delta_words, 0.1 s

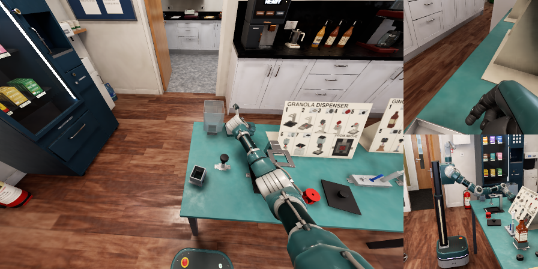R 266 594 609, -1 84 54, 100 -2 5, 9, tips 15 29 124, 15 64 125, 6 44 75, -10 40 66, -22 39 60. Base. Camera 642, 0 73 69, 100 0 0

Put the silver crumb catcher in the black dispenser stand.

R right 4 down 16 away 6 ccw 1 open 1t501499500i500500500m500500500r500500499l500500499 B500500500
